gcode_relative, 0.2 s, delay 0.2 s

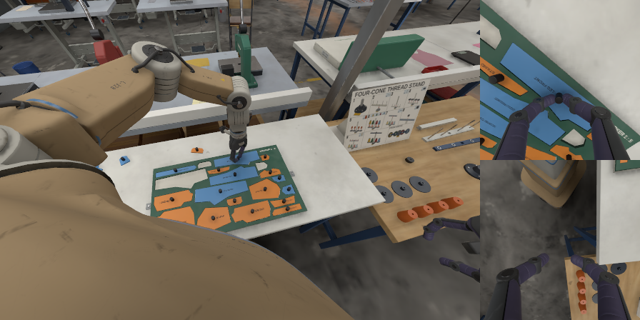R 329 -358 180, 0 1 -100, 84 54 0, 34, tips 0 -26 146, 0 25 146. L 432 227 29, -1 0 -100, 100 -10 -1, 8, tips 0 11 146, 0 -14 146. Base. Head 28 56. Camera 81 32 604, 49 26 -83, 47 -88 0

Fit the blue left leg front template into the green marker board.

T1 G91 G1 X0.2 Y0.3 Z0.0 A0.0 B0.0 C0.0 S34.2
T2 G91 G1 X-0.1 Y1.1 Z14.1 A0.0 B0.0 C0.0 S32.6
T2 M100 (thumb) 0.0 11.8 0.4
T2 M100 (index) 0.0 -9.9 0.3
